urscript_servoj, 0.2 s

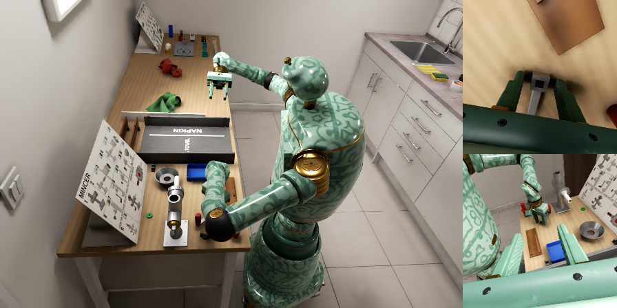R joints 49 68 -21 106 -68 94 -87, 426 -243 1122, -5 94 -34, 100 5 0, 50. L joints 85 37 -102 121 -139 94 -67, 376 130 818, 0 0 -100, -81 58 0, 44. Torso joints 285. Base. Camera 318 942 1811, 1 -76 -65, -99 -9 8
servoj([0.8609, 1.1798, -0.3721, 1.8559, -1.1892, 1.6492, -1.5246]) # right
rq_move(139) # right
servoj([1.4870, 0.6532, -1.7769, 2.1146, -2.4228, 1.6456, -1.1664]) # left
rq_move(153) # left
set_torso([0.285])
set_base([0.000, 0.000, 0.0000])

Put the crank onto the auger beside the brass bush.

servoj([1.4793, 0.6532, -1.7804, 2.1087, -2.4294, 1.6364, -1.1647]) # left
set_base([0.000, 0.000, 0.0001])
